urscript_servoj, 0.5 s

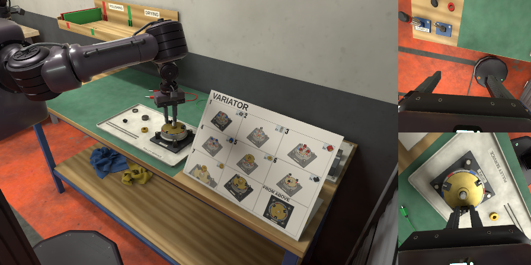R joints 104 43 -120 92 -69 9 84, 513 -250 79, -1 0 -100, -80 59 1, 22. L joints 8 129 -9 114 -74 36 113, 360 453 280, 0 0 -100, 0 -100 0, 110. Torso joints 717. Base. Camera -254 -843 661, 71 43 -56, 52 -86 0
servoj([1.8083, 0.7504, -2.0992, 1.6050, -1.2004, 0.1654, 1.4741]) # right
rq_move(203) # right
servoj([0.1447, 2.2534, -0.1563, 1.9817, -1.2848, 0.6212, 1.9679]) # left
rq_move(0) # left
set_torso([0.717])
set_base([0.000, 0.000, 0.0000])

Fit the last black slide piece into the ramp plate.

servoj([1.8450, 0.6787, -2.0851, 1.6466, -1.2174, 0.1907, 1.3217]) # right
servoj([0.1434, 2.2528, -0.1565, 1.9810, -1.2840, 0.6205, 1.9679]) # left
set_base([0.000, 0.000, 0.0003])
